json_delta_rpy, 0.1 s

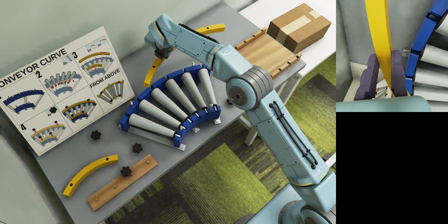R 794 -14 146, 25 -21 -95, -94 -30 -18, 19. Base. Camera 195 452 993, 40 -32 -86, -62 -78 0

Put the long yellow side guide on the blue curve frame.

{"arm": {"grip": 0.00}, "base": {"forward": 0.1, "left": 26.2, "turn_left": 0.0}}
